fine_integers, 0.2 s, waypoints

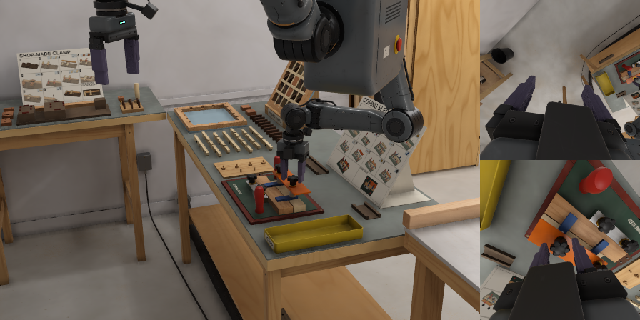R 257 -216 110, 0 0 -100, 100 3 0, 47. L 371 466 593, 0 0 -100, 0 -100 0, 94. Base. Camera -459 1457 883, 45 -82 -36, -88 -47 -2
25679,-21555,11011,21833,22499,4,4664,37098,46602,59317,-31413,-5,-2,9400,0,0,0

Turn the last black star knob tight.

25652,-21544,10992,19861,24297,-116,664,37091,46597,59336,-31413,-10,4,9400,7,1,-2
